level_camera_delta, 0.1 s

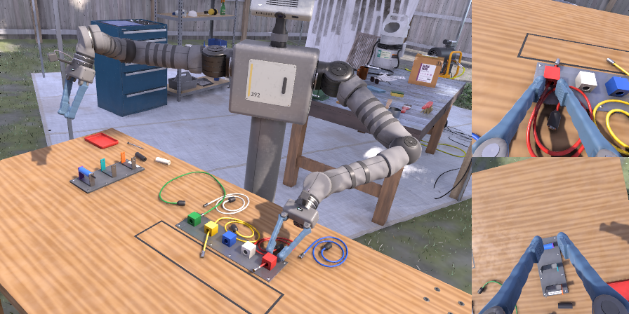R -516 448 1145, -27 91 -32, -76 0 64, 26. L 171 682 807, -52 50 -69, -79 0 61, 20. Camera 712, 4 44 90, 100 -9 0

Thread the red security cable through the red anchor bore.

R500500500 L499501500500500501499
